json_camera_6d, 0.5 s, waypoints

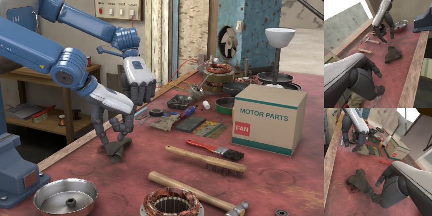R -149 90 1175, -4 91 42, 90 -15 41, 13, tips 21 42 177, 23 90 178, 7 62 106, -14 57 94, -30 56 84. L -114 6 1435, -9 95 30, -48 -30 82, 13, tips 21 -41 177, 30 -91 178, 1 -62 106, -15 -57 94, -31 -56 85. Camera 1452, 0 -94 -34
{"right": {"position": [-0.149, 0.090, 1.175], "rotation": [-0.431, -0.393, 0.812, 0.902, -0.146, 0.407], "gripper": 0.013, "thumb": [0.021, 0.042, 0.177], "index": [0.023, 0.090, 0.178], "middle": [0.007, 0.062, 0.106], "ring": [-0.014, 0.057, 0.094], "little": [-0.030, 0.056, 0.084]}, "left": {"position": [-0.114, 0.006, 1.435], "rotation": [-0.874, 0.064, -0.482, -0.477, -0.304, 0.825], "gripper": 0.013, "thumb": [0.021, -0.041, 0.177], "index": [0.030, -0.091, 0.178], "middle": [0.001, -0.062, 0.106], "ring": [-0.015, -0.057, 0.094], "little": [-0.031, -0.056, 0.085]}}

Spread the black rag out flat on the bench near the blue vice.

{"right": {"position": [-0.140, 0.146, 1.201], "rotation": [-0.486, -0.374, 0.790, 0.873, -0.168, 0.458], "gripper": 0.014, "thumb": [0.022, 0.041, 0.177], "index": [0.024, 0.091, 0.179], "middle": [0.006, 0.062, 0.106], "ring": [-0.014, 0.057, 0.094], "little": [-0.030, 0.056, 0.085]}, "left": {"position": [-0.114, 0.006, 1.435], "rotation": [-0.874, 0.064, -0.482, -0.477, -0.304, 0.825], "gripper": 0.014, "thumb": [0.021, -0.042, 0.177], "index": [0.029, -0.091, 0.179], "middle": [0.000, -0.062, 0.106], "ring": [-0.014, -0.057, 0.094], "little": [-0.030, -0.056, 0.085]}}
